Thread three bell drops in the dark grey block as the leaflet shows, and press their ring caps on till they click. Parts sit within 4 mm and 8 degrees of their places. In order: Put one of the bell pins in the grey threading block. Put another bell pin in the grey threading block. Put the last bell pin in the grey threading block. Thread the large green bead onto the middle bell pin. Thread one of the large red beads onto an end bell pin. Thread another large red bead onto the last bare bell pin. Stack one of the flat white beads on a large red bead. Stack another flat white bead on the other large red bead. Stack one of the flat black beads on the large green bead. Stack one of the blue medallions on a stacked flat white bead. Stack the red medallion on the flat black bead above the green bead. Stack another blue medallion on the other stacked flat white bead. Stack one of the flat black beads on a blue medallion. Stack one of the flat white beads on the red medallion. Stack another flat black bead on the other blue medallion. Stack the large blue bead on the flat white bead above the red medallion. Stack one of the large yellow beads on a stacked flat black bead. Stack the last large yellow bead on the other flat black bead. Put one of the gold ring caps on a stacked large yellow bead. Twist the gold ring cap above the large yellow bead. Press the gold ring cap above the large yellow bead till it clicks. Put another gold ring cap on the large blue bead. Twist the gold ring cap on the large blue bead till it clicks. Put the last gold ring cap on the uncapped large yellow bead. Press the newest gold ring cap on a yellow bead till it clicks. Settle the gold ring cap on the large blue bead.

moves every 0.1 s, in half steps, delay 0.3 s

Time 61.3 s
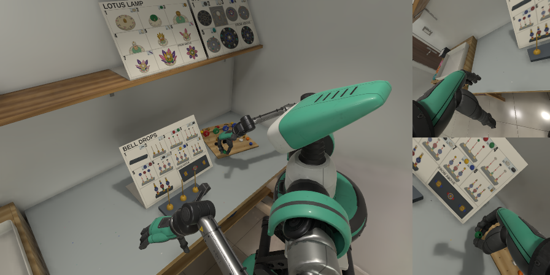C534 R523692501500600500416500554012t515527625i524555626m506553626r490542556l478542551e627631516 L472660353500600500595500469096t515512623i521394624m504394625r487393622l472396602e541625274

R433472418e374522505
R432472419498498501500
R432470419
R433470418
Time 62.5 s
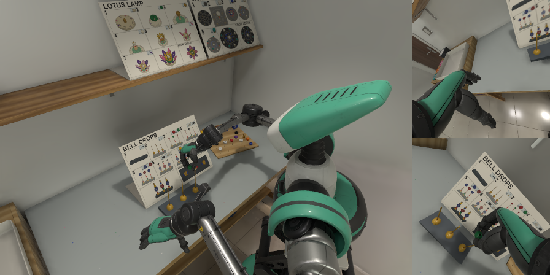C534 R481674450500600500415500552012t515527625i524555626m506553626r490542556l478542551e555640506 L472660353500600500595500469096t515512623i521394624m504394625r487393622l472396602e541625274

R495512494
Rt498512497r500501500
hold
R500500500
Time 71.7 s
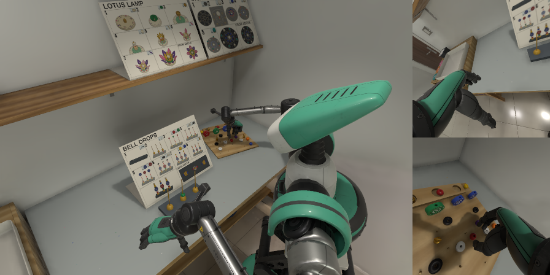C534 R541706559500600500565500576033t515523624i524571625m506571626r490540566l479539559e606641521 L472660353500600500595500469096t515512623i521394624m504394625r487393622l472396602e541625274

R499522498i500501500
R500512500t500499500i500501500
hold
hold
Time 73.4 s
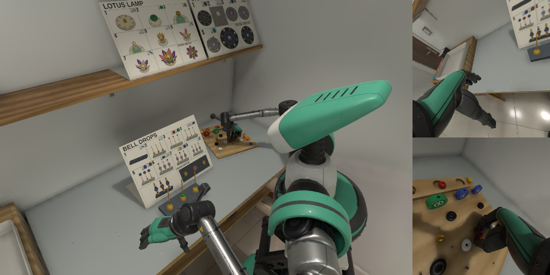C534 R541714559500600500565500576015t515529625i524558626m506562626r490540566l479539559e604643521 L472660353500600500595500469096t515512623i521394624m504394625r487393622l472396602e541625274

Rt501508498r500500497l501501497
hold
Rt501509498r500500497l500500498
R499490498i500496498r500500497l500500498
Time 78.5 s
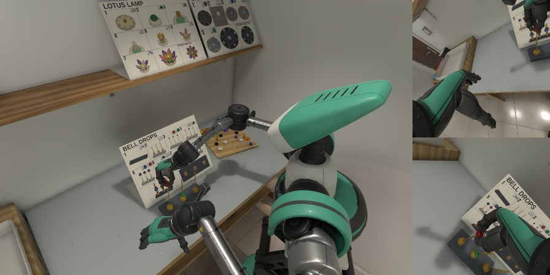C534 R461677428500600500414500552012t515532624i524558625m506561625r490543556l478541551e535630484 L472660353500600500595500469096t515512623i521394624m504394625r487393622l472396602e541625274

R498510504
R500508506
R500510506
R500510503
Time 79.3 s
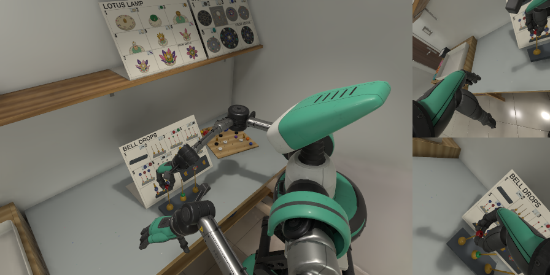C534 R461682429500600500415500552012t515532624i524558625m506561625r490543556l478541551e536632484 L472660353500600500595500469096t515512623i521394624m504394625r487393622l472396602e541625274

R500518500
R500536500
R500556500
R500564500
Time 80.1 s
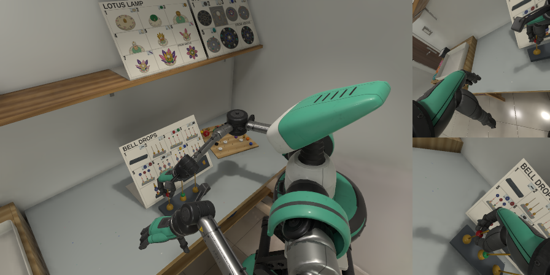C534 R461695429500600500415500552012t515532624i524558625m506561625r490543556l478541551e535637484 L472660353500600500595500469096t515512623i521394624m504394625r487393622l472396602e541625274

R500518500
hold
hold
hold
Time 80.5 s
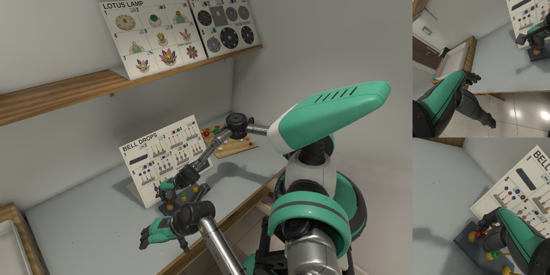C534 R461704429500600500414500552012t515532624i524558625m506561625r490543556l478541551e535642483 L472660353500600500595500469096t515512623i521394624m504394625r487393622l472396602e541625274

hold
Rt500509498i499497499m500495498
Rt500503500i500499500m500498500
Rt500499500i500501500m500501500
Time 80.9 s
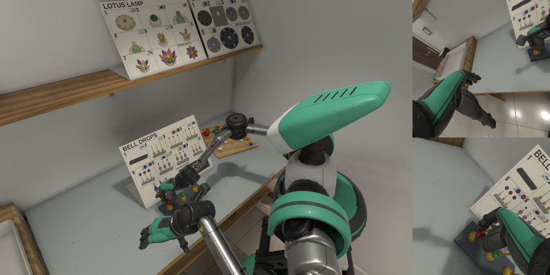C534 R461704429500600500414500552012t515532624i524558625m506561625r490543556l478541551e535642483 L472660353500600500595500469096t515512623i521394624m504394625r487393622l472396602e541625274

Ri500501500
Rt500498500i500502500m500502500
Rt500498500i500503500m500503500
Rt500494500i500507500m500506500r500499501l500499501
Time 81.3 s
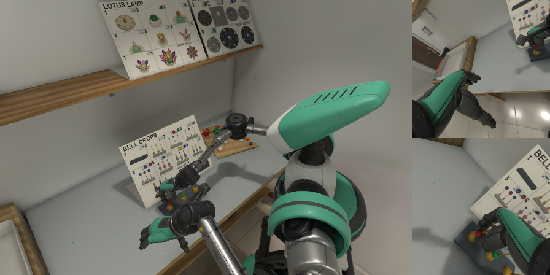C534 R461705429500600500414500552015t515530625i524559625m506562626r490543556l478541551e535642483 L472660353500600500595500469096t515512623i521394624m504394625r487393622l472396602e541625274

Ri500508500m500506500r500499502l500499504
Rr500498506l500499503
Rt500499500r500499504l501499506
Rr500498504
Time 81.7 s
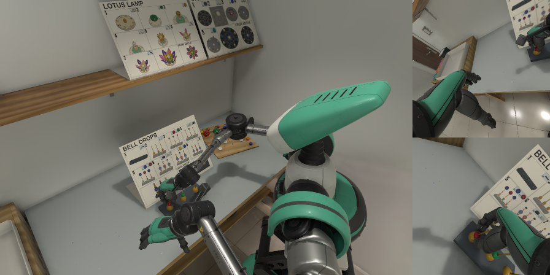C534 R461704429500600500415500552024t515526625i524564625m506567625r490542557l478541552e535642483 L472660353500600500595500469096t515512623i521394624m504394625r487393622l472396602e541625274

Rr500498503l501499504
R501496502r500499503l500500502
R501480502l500500501
R500458500r500501502
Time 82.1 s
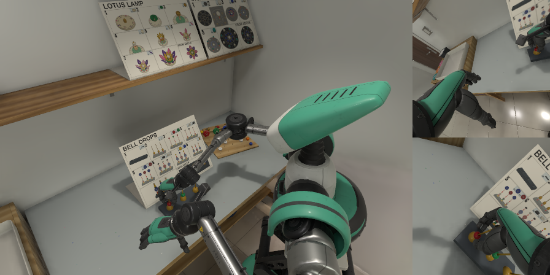C534 R461704429500600500415500552030t515524625i524569625m506569626r490540562l479539558e535642483 L472660353500600500595500469096t515512623i521394624m504394625r487393622l472396602e541625274

R502430499
R502410499e501458504
R500408500e501454502
R500416500e500460497
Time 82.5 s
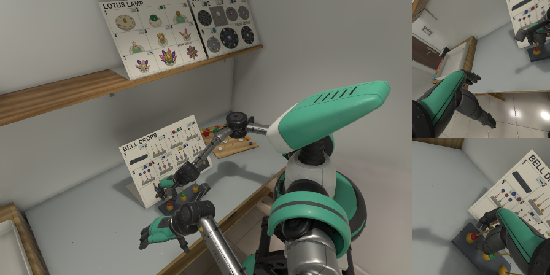C534 R461699429500600500415500552030t515524625i524569625m506569626r490540565l478539559e535640484 L472660353500600500595500469096t515512623i521394624m504394625r487393622l472396602e541625274

R500438500e500470497
R500460500e501484502
R500482500e500494500
hold
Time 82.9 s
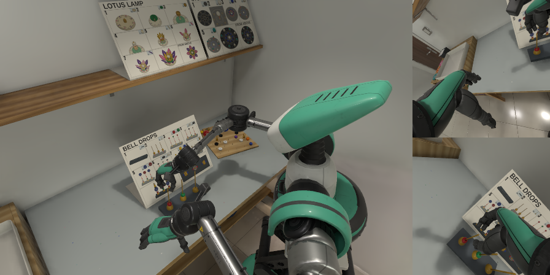C534 R461680429500600500415499552030t515524625i524569625m506569626r490540565l478539559e536632484 L472660353500600500595500469096t515512623i521394624m504394625r487393622l472396602e541625274

R500498500
hold
Ri500501500
Rt500496500i499506501m500496497
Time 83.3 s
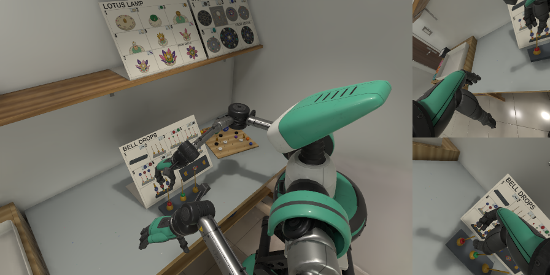C534 R461677429500600500414500552030t515524625i524569625m506569626r490540565l478539559e536629484 L472660353500600500595500469096t515512623i521394624m504394625r487393622l472396602e541625274

Rt500485502i497518503m499483486
Rt500473501i496527501m499476469
Rt500470498i495529497m500479460
Rt500478496i494519495m501492468
Rm501500481
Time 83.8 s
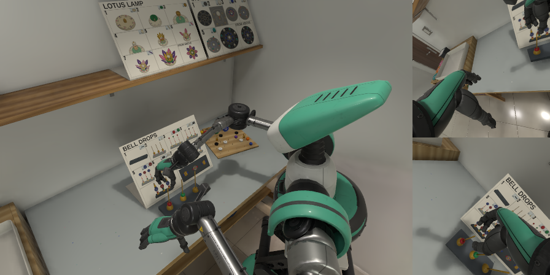C534 R461677429500600500414500552039t515515626i522581628m505558617r490540565l478539559e536630484 L472660353500600500595500469096t515512623i521394624m504394625r487393622l472396602e541625274

Rm501500491
hold
Rm500499498
hold
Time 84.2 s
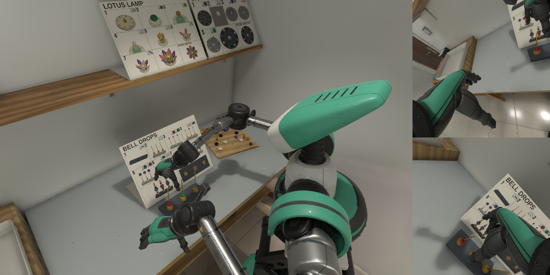C534 R461677429500600500414500552069t515489623i516602625m506545577r490540565l478539559e536630484 L472660353500600500595500469096t515512623i521394624m504394625r487393622l472396602e541625274

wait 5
R512494514500502500500t500509502i499497501
R524492530500504500500t500515502i499492501
R542496554500506500500t501516499i500489500
R558506572500510500500t500512494i500491498
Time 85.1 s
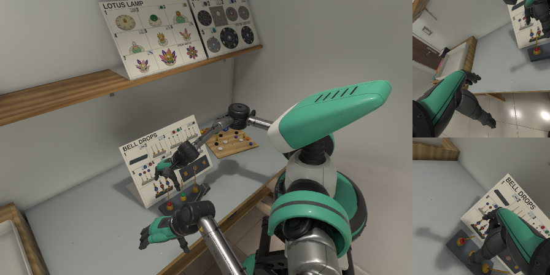C534 R461677429500600500414500552069t515488623i515602625m506543574r490540565l478539559e536630484 L472660353500600500595500469096t515512623i521394624m504394625r487393622l472396602e541625274

R567514585499512498500t500511487i500492492e560502572
R569516588499512498500t500510484i500490484
R569514588500512500500t501510488i501490484
R569516588502512499500t501512494i501491490
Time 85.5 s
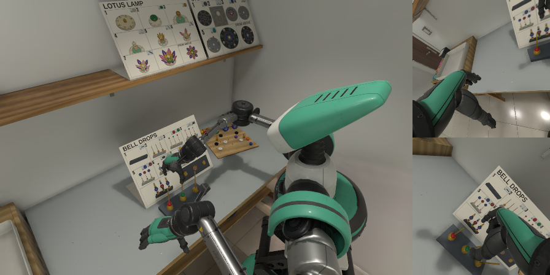C534 R469677439499600501417499556046t515506622i515590625m506543574r490540565l478539559e542630494 L472660353500600500595500469096t515512623i521394624m504394625r487393622l472396602e541625274

R571516590502512499500t501507498i501494498
R571516590500512497500t500502499i500496498m500500499e593504551
R571516590500512497500i500498499m500501500e596502543
R568514589500512500500t500501500i500496499m500500501e604504537
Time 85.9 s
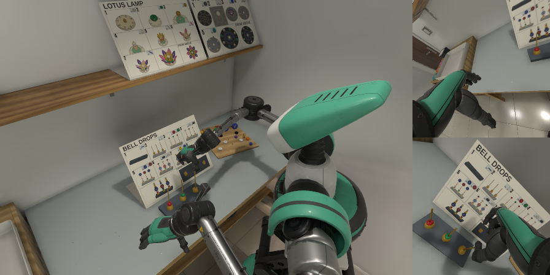C534 R483680458499600500422499563026t516519607i516577608m506543574r490540565l478539559e558632509 L472660353500600500595500469096t515512623i521394624m504394625r487393622l472396602e541625274

R568514589500512500500m500500501
R568516589502512499500t501503500
R565516592500512497500i500498500m500500499
R561514593500512500500t500501500i500500501
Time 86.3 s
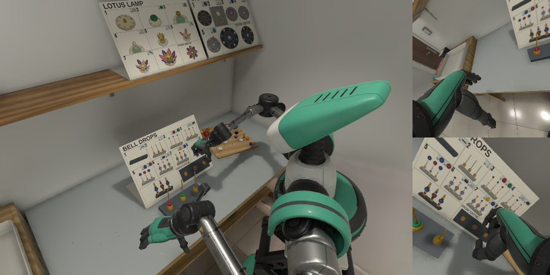C534 R498683477499600500428499569021t516521606i517572607m506544574r490540565l478539559e579633518 L472660353500600500595500469096t515512623i521394624m504394625r487393622l472396602e541625274

R559516595500512500500i500498500
R558516596502512499500i500501500
R553514600502512499500
R547514602500514500500i500501500
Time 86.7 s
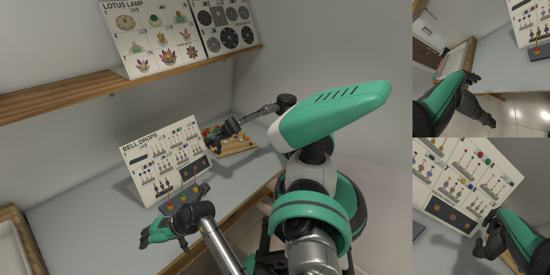C534 R511687496500600500434500575017t517524606i517569608m506544574r490540565l478539559e602635521 L472660353500600500595500469096t515512623i521394624m504394625r487393622l472396602e541625274

R543516603500514500500
R539516605500512500500e548502485
R533514607500512500500e533504489
R526514608500512500500e516506494
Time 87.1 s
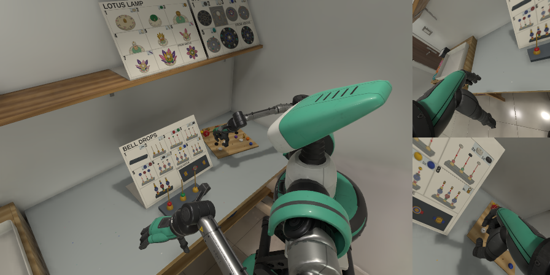C534 R522690517500600500441500581017t516524606i517570608m506544574r490540565l478539559e620635518 L472660353500600500595500469096t515512623i521394624m504394625r487393622l472396602e541625274

R515514612503512500500
R508516612503512500500
R497514612501512502500
R487512610501512502500
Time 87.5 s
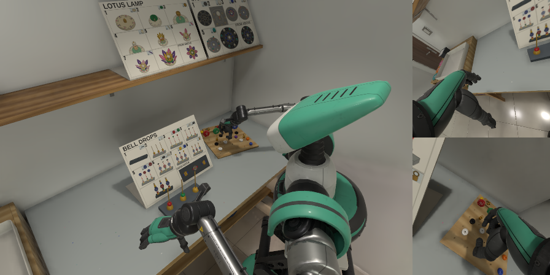C534 R529693539500600499449501586017t516524606i517570608m506544574r490540565l478539559e627635516 L472660353500600500595500469096t515512623i521394624m504394625r487393622l472396602e541625274

R482514609500512500500
R479514609502512499500
R477514608503510500500
R477516608503510500500
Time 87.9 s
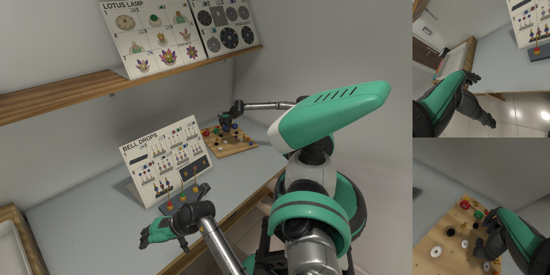C534 R529697563500600500456500590017t516524606i517570608m506544574r490540565l478539559e622636518 L472660353500600500595500469096t515512623i521394624m504394625r487393622l472396602e541625274

R479524598501510502500e414504509
R481532581501508502500
R487532552504506502500
R494532524
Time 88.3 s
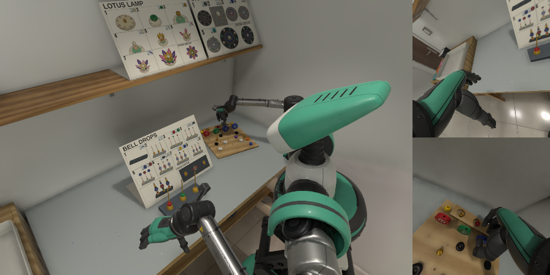C534 R524700586500600499463501593017t516524606i517570608m506544574r490540565l478539559e607637521 L472660353500600500595500469096t515512623i521394624m504394625r487393622l472396602e541625274

R495518507
hold
hold
hold
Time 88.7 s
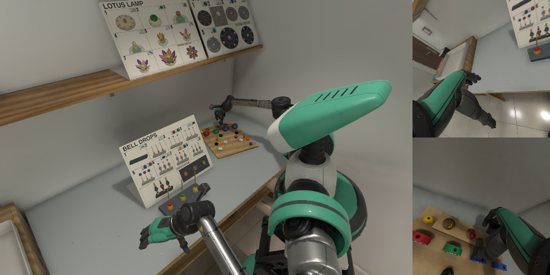C534 R522706598500600500467500594017t516524606i517570608m506544574r490540565l478539559e594639521 L472660353500600500595500469096t515512623i521394624m504394625r487393622l472396602e541625274

hold
R500502500
R500506500
R500510500
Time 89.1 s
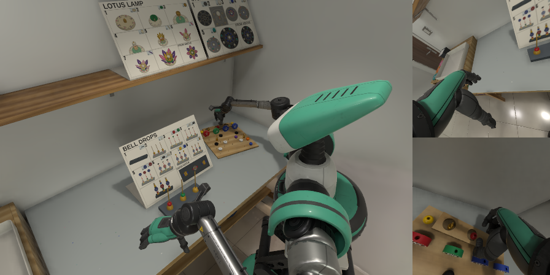C534 R521707598500600501467499594017t516524606i517570608m506544574r490540565l478539559e594639521 L472660353500600500595500469096t515512623i521394624m504394625r487393622l472396602e541625274

R500512500
R499512498
R499512498
R500510500
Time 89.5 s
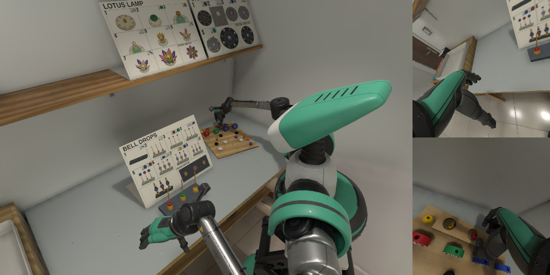C534 R521709598500600501467499594017t516524606i517570608m506544574r490540565l478539559e593640521 L472660353500600500595500469096t515512623i521394624m504394625r487393622l472396602e541625274

R502510499
R502510499
R500512500
R500512500
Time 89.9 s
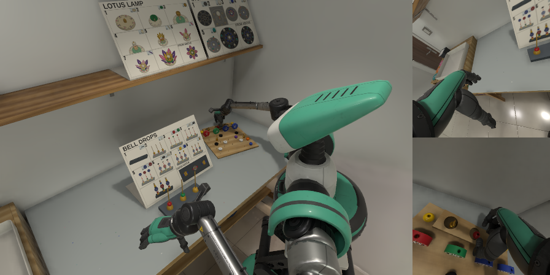C534 R521711598500600501467499594017t516524606i517570608m506544574r490540565l478539559e592641521 L472660353500600500595500469096t515512623i521394624m504394625r487393622l472396602e541625274

R500512500
R500510500
R500510500
R502510499
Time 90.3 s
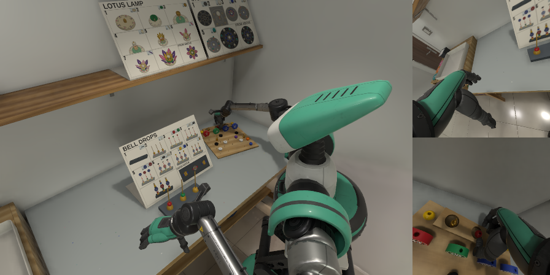C534 R521714598500600501467499594017t516524606i517570608m506544574r490540565l478539559e592641521 L472660353500600500595500469096t515512623i521394624m504394625r487393622l472396602e541625274

R500508497499500498500
R500506500
R498506501
R500506500
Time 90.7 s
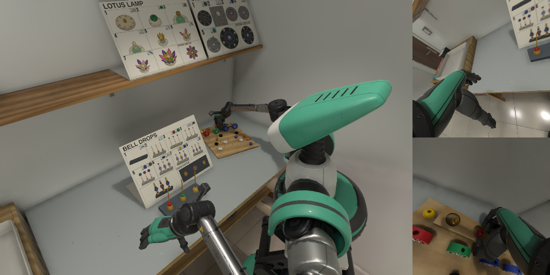C534 R522716598500600501467499594017t516524606i517570608m506544574r490540565l478539559e591642521 L472660353500600500595500469096t515512623i521394624m504394625r487393622l472396602e541625274

R500500500
Rt501500500
hold
hold
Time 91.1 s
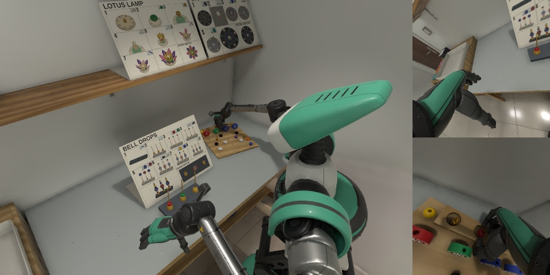C534 R521717598500600500467500594017t516524606i517570607m506544574r490540565l478539559e590643520 L472660353500600500595500469096t515512623i521394624m504394625r487393622l472396602e541625274

hold
hold
R503500500
R504498502
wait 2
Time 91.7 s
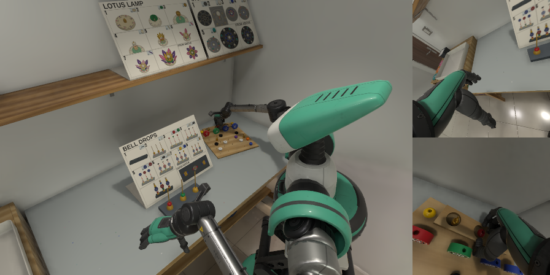C534 R521717598500600500467500594017t517524606i517569607m506544574r490540565l478539559e590643520 L472660353500600500595500469096t515512623i521394624m504394625r487393622l472396602e541625274

R500500500
hold
Rt500503500i500497500
Rt500505500i500495500
hold
Ri500495500
Rt500502500i500495500
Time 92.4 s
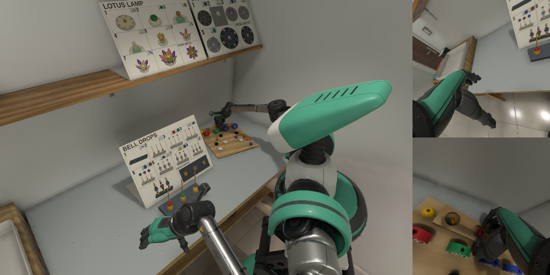C534 R522717598500600500467500594016t517525606i517569608m506544574r490540565l478539559e591643520 L472660353500600500595500469096t515512623i521394624m504394625r487393622l472396602e541625274

Ri500495500
Rt500502500i500495500
Rt500503500i500495500m500500501
Rt500500499i500499499
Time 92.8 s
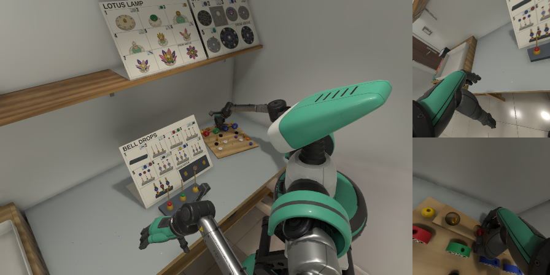C534 R522717598500600500467500594009t517529606i518563608m506543574r490540565l478539559e591643520 L472660353500600500595500469096t515512623i521394624m504394625r487393622l472396602e541625274

Rt501503498i501497497m500500499r500500499l501500499
Rt501505497i501495496m500500497r500500497l501500497
hold
Ri501493497m500500497r500500497
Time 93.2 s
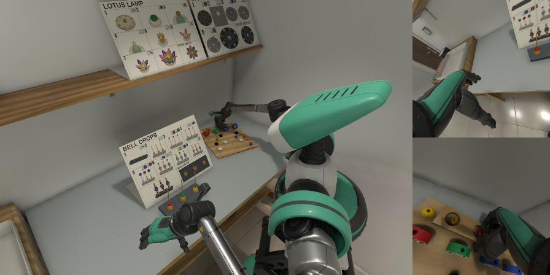C534 R522717598500600500467500594007t517530607i518561609m506543574r490540565l478539559e591643520 L472660353500600500595500469096t515512623i521394624m504394625r487393622l472396602e541625274

Rm500500497r500500497l501500498
Rm500500497l501500498
R500496500m500500497r500500497l500500498
R500482497m500500497r500501497l500500498
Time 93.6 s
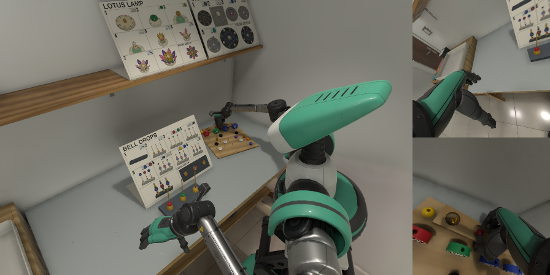C534 R522717598500600500467500594006t518531606i518561608m506543571r490540562l479539556e591643520 L472660353500600500595500469096t515512623i521394624m504394625r487393622l472396602e541625274

R499464490
R502448463500496500500m500500497r500501498l500501498
R503442434500492500500
R504446411500488500500
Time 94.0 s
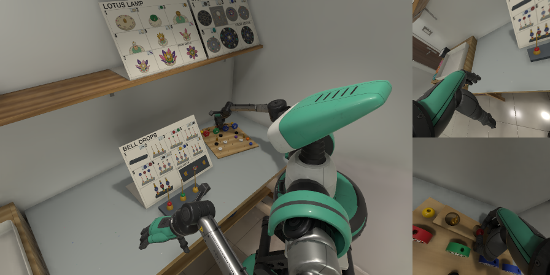C534 R522715598500600500467500594006t518531607i518561608m506544567r490540559l479540554e591642521 L472660353500600500595500469096t515512623i521394624m504394625r487393622l472396602e541625274

R504452398498486501500m500501498r499501499l500501499
R504456395498486501500
R503456394499486498500
R503458394499486498500t499504497r500502499l500501499
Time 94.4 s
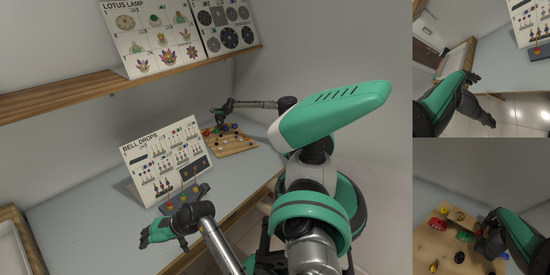C534 R522704586500600501462499593006t518531607i518561608m506544564r490541557l478540552e604638521 L472660353500600500595500469096t515512623i521394624m504394625r487393622l472396602e541625274

R501458392497486500500
R499462392497486500500
R493464392499484498500
R487468391499484498500
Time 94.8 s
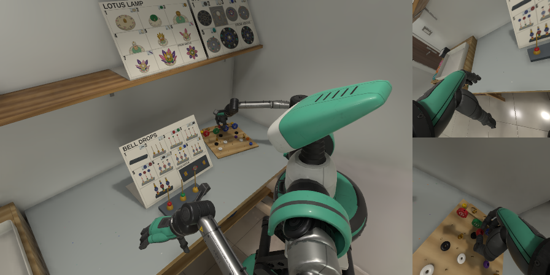C534 R523695564500600501453499588006t518531607i518561608m506545563r490542556l478542551e617635519 L472660353500600500595500469096t515512623i521394624m504394625r487393622l472396602e541625274

R482470388496484498500
R476474388496484498500
R472478389499484498500
R467480390499484498500
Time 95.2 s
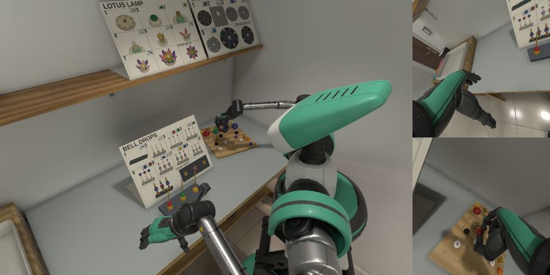C534 R522688542499600502444498583006t518531607i518561608m506545563r490543556l478542551e622634518 L472660353500600500595500469096t515512623i521394624m504394625r487393622l472396602e541625274

R464482393497484500500
R462484393497484500500
R460488394500486500500e427494514
R459490395500486500500
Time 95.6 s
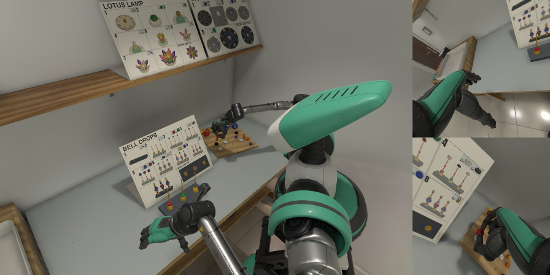C534 R517683519500600501435499576006t518531607i518561608m506545563r490543556l478542551e617634519 L472660353500600500595500469096t515512623i521394624m504394625r487393622l472396602e541625274

R454488396500484500500
R454492396499484498500
R451492396499484498500
R450494398497484500500
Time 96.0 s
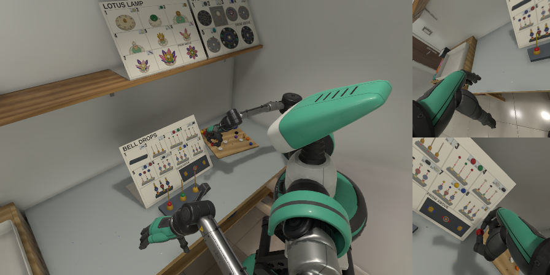C534 R509680496499600501428499569006t518531607i518561608m506545563r490543556l478542551e602633521 L472660353500600500595500469096t515512623i521394624m504394625r487393622l472396602e541625274

R450496400498486501500e400492474
R454496408498486501500e407492467
R457496418500488500500e421490468
R467498438500490500500
